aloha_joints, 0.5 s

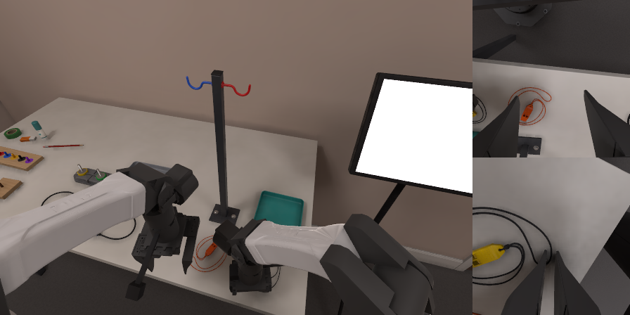R joints 52 32 102 47 90 -44, 295 -52 12, -1 -2 -100, -100 -10 1, 10. L joints 26 0 111 67 91 27, 268 180 147, 3 1 -100, -1 100 1, 75. Head 5 42. Camera 37 7 713, 74 6 -68, 8 -100 0
[0.454, 0.008, 1.929, 1.177, 1.591, 0.468, 1.00, 0.905, 0.561, 1.783, 0.822, 1.576, -0.765, 0.14, 0.081, 0.741]

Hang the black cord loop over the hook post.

[0.454, 0.008, 1.929, 1.177, 1.591, 0.468, 1.00, 0.904, 0.560, 1.784, 0.813, 1.584, -0.765, 0.00, 0.081, 0.742]
